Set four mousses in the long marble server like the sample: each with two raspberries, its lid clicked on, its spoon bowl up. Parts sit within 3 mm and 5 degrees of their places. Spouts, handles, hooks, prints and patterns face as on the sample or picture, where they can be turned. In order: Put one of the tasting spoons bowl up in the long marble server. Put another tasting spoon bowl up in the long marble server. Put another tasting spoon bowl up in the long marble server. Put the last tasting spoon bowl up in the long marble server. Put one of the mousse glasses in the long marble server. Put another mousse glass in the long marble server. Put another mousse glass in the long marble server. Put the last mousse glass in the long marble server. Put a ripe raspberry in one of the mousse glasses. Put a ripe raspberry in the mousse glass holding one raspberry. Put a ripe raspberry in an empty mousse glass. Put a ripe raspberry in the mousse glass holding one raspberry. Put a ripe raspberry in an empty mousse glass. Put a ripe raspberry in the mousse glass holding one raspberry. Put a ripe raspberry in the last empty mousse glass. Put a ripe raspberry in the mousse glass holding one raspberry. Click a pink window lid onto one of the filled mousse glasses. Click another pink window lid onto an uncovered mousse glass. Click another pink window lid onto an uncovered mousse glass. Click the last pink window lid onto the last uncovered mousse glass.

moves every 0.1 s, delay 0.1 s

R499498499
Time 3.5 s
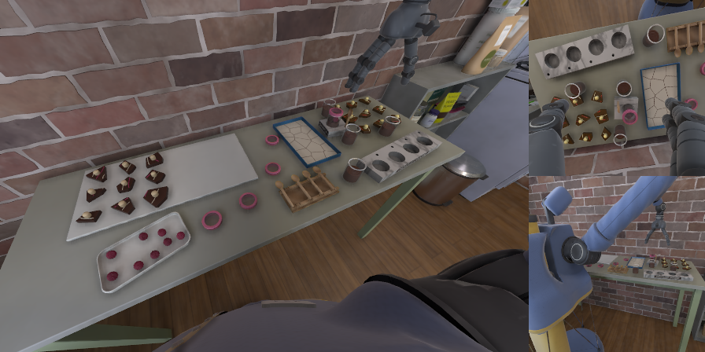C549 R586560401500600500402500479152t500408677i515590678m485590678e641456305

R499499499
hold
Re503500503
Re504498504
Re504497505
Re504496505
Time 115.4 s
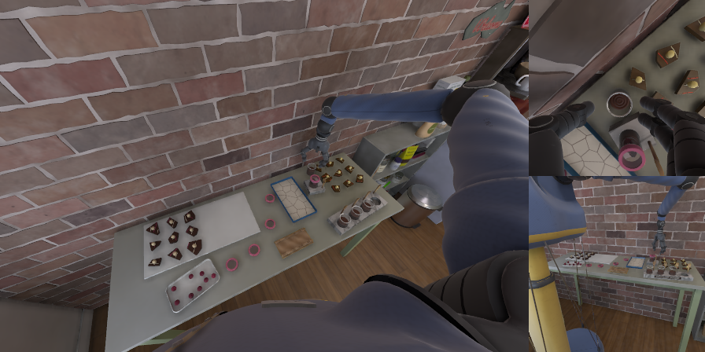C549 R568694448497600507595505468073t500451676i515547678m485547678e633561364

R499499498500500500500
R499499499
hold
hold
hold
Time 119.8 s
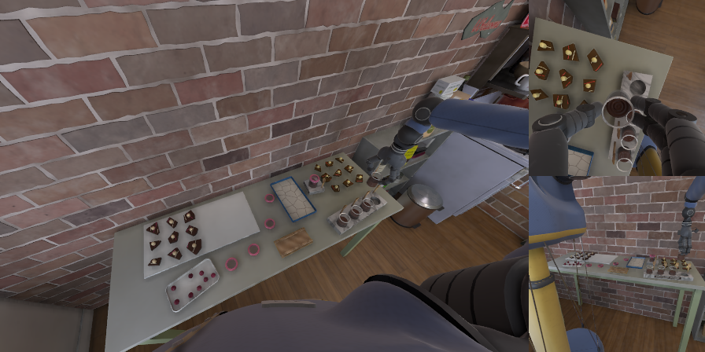C549 R638672401501600508559506419043t500467676i515531678m485534678e683553302

R521534484
R507537494500502499500
R499531499
R498521499
R499509498
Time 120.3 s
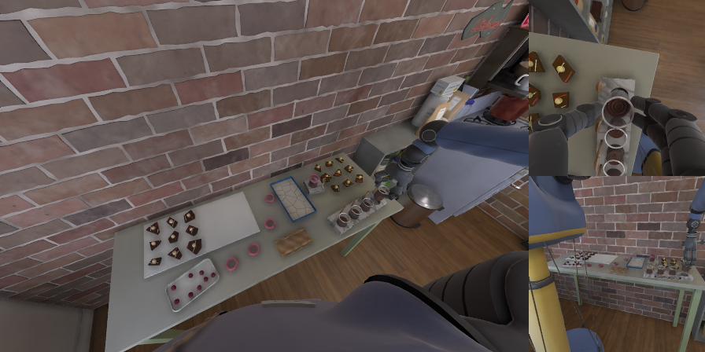C549 R648690394502600507552505414043t500467676i515531678m485534678e685556298

hold
hold
hold
hold
hold
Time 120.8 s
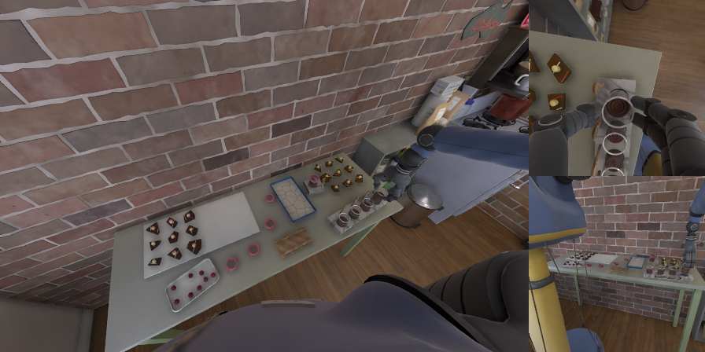C549 R648693394503600508552505414043t500467676i515531678m485534678e685557299

hold
hold
hold
R499503499500500499500
R499509499499500498500
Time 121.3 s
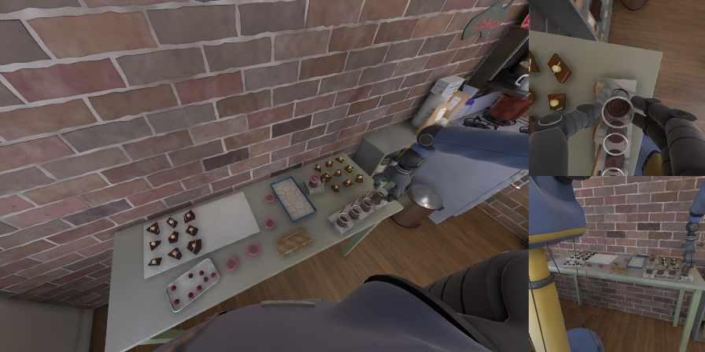C549 R648693394503600508552505414043t500467676i515531678m485534678e685557299

R498512500
R498511500
R499510499e497500508
R500509498
hold
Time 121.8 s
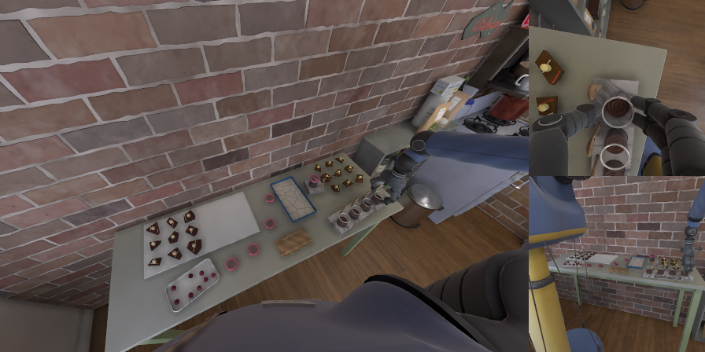C549 R648701394504600506552503414043t500467676i515531678m485534678e683558303

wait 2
R499499499
hold
Rt500505499i500497499m500494499
Rt500499500i500499500m500499500
R499499499500501500500t500498500i500501500m500501500
Rt500497500i500503500m500503500
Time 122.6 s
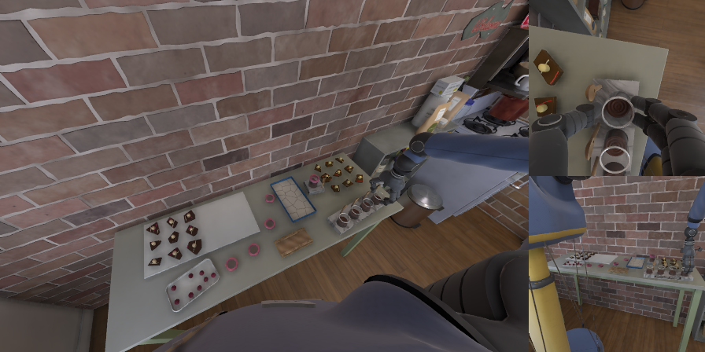C549 R648701394504600507552503414045t500466676i515532678m485534678e683558304

R499492499t500497500i500504500m500504500
R499481498500499500500t500495500i500507500m500505500
R499480498i500505500m500503500
R499488498
hold
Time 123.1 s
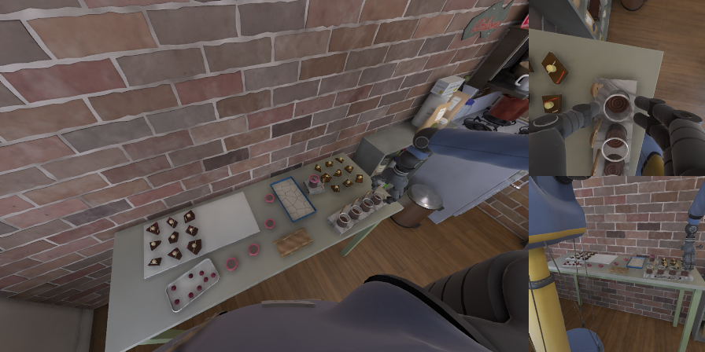C549 R648696394504600507552504414056t500460676i515539678m485540678e684557301

hold
R499499500t500500501
hold
hold
R499498499
hold
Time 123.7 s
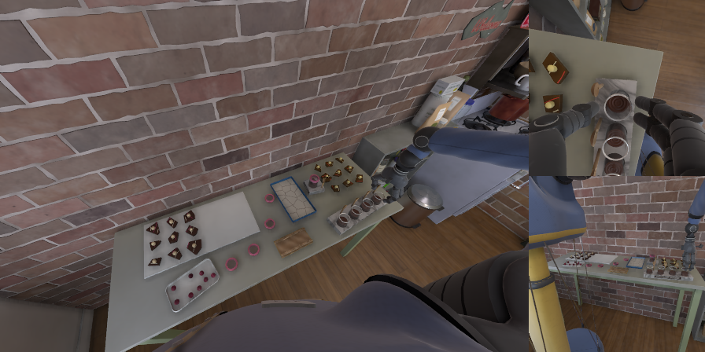C549 R648696394504600506552503414057t500460677i515539678m485540678e684557301

hold
R491488496500501500500t500509500i500492500m500491500
R482476492500503500500t500513500i500488500m500488500
R470468487500505500500t500513500i500488500m500487500
R459464482499507500500t500513500i500488500m500487500
R453464480499508500500t500501500i500496500m500496500
